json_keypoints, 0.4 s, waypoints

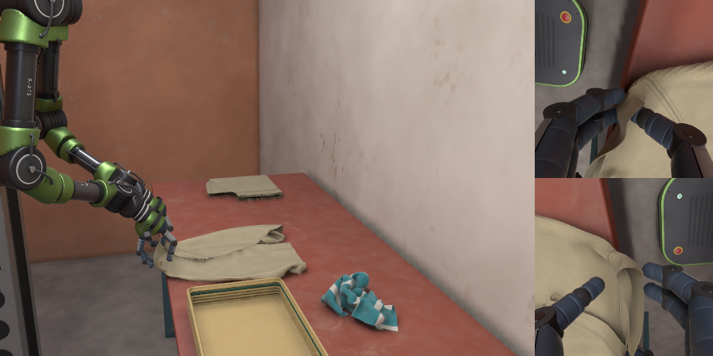R 333 -60 851, 17 5 -98, -98 7 -17, 39, tips 0 -29 146, 12 27 147, -12 27 147. L 343 83 843, 18 -6 -98, 97 15 17, 0, tips 0 5 142, 12 -8 145, -12 -8 145. Base. Camera 284 -1606 1539, 23 93 -28, 97 -24 0
{"right": {"points": [312.1, -65.7, 969.6, 361.4, -61.8, 856.4, 303.7, -57.6, 846.6], "thumb": [0.0, -28.5, 145.7], "index": [11.5, 27.1, 146.8], "middle": [-11.5, 27.3, 146.9]}, "left": {"points": [321.5, 90.1, 961.0, 352.5, 85.0, 844.7, 333.0, 82.0, 841.4], "thumb": [0.0, 5.5, 141.8], "index": [11.5, -7.6, 144.8], "middle": [-11.5, -8.2, 144.9]}, "base": [0.0, 0.0, 0.000]}

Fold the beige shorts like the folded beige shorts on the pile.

{"right": {"points": [311.9, -69.9, 1002.2, 366.3, -68.0, 889.6, 297.7, -60.6, 878.3], "thumb": [0.0, -34.1, 145.6], "index": [11.5, 33.1, 146.8], "middle": [-11.5, 33.0, 146.9]}, "left": {"points": [321.4, 90.0, 961.2, 352.4, 84.9, 845.0, 332.9, 81.9, 841.6], "thumb": [0.0, -8.6, 134.3], "index": [11.5, 5.2, 138.8], "middle": [-11.5, 5.4, 138.7]}, "base": [-0.2, 0.0, 0.000]}
